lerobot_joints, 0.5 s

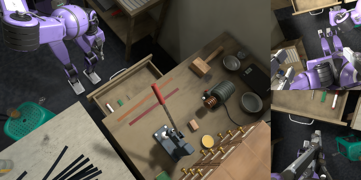R joints 133 42 -106 136 78 -64 123, 377 25 306, 22 0 -97, 0 -100 0, 0. L joints 170 88 -85 114 -32 115 -105, 286 180 735, 0 0 -100, 0 -100 0, 128. Torso joints 465. Camera 905 -246 1221, -24 30 -92, 62 78 10
{"right_j1.pos": 132.9, "right_j2.pos": 42.5, "right_j3.pos": -105.9, "right_j4.pos": 136.2, "right_j5.pos": 78.3, "right_j6.pos": -64.0, "right_j7.pos": 123.0, "right_grip.pos": 0, "left_j1.pos": 169.5, "left_j2.pos": 87.6, "left_j3.pos": -84.6, "left_j4.pos": 114.4, "left_j5.pos": -32.2, "left_j6.pos": 115.1, "left_j7.pos": -104.8, "left_grip.pos": 100, "t1.pos": 465.2}

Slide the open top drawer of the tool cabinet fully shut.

{"right_j1.pos": 121.4, "right_j2.pos": 24.6, "right_j3.pos": -112.4, "right_j4.pos": 128.1, "right_j5.pos": 59.2, "right_j6.pos": -67.2, "right_j7.pos": 138.7, "right_grip.pos": 0, "left_j1.pos": 169.6, "left_j2.pos": 87.5, "left_j3.pos": -84.6, "left_j4.pos": 114.3, "left_j5.pos": -32.1, "left_j6.pos": 115.1, "left_j7.pos": -104.7, "left_grip.pos": 100, "t1.pos": 464.7}
